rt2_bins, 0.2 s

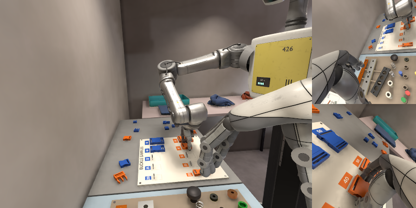R 424 -185 825, -4 -1 -100, -23 -97 2, 45, tips 13 19 134, 26 79 136, 6 80 136, -11 46 60. L 602 343 1066, 0 0 -100, -50 86 0, 104, tips 9 10 133, 25 -112 135, 6 -113 135, -11 -113 131. Base. Camera 789 488 1224, -29 -93 -23, -95 30 -4

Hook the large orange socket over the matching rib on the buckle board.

0 128 128 128 128 128 128 143 128 127 128 128 129 128 128 129 128 128 128 128 128 128 128 128 128 128 0 128 128 128 128 128 128 128 128 128 128 128 128 128 128 128
